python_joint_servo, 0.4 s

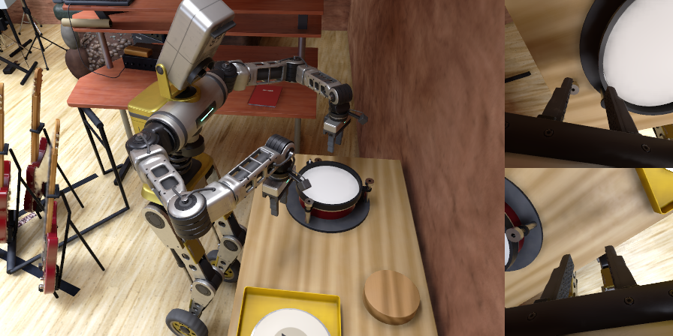R joints 95 38 -88 111 95 -94 78, 399 -120 214, 1 0 -100, -9 -100 0, 44. L joints 70 56 -66 101 -100 99 28, 451 285 157, 1 0 -100, -23 -97 -1, 44. Torso joints 445. Base. Camera 691 -867 1060, -34 67 -66, 91 42 -3
right.servo_j([1.660, 0.660, -1.530, 1.934, 1.665, -1.634, 1.365])
right.gripper.move(0.044)
left.servo_j([1.217, 0.977, -1.148, 1.758, -1.748, 1.727, 0.496])
left.gripper.move(0.044)
torso.move(0.445)
base.move(0.000, 0.000, 0.000)

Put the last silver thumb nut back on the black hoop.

right.servo_j([1.668, 0.784, -1.505, 2.004, 1.690, -1.665, 1.237])
left.servo_j([1.036, 1.192, -1.150, 1.946, -1.774, 1.568, 0.862])
